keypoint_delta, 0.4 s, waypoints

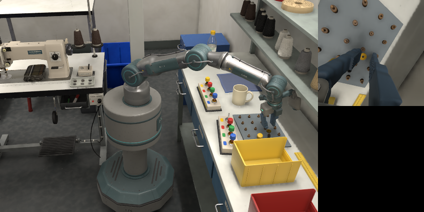R 552 975 1289, 16 97 20, 93 -22 29, 26. Camera 1025, 0 56 83, 100 0 0

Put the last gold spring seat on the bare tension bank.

R497530499500500500499500503
